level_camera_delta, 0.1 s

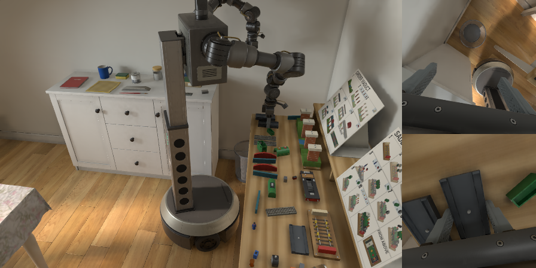R 377 901 1496, 0 100 0, -23 0 -97, 58. L 329 656 1986, 0 100 0, 20 0 -98, 110. Base. Camera 1716, -2 54 84, 100 3 0

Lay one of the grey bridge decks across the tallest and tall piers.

R500492500500500500490 L500500500 B500500500
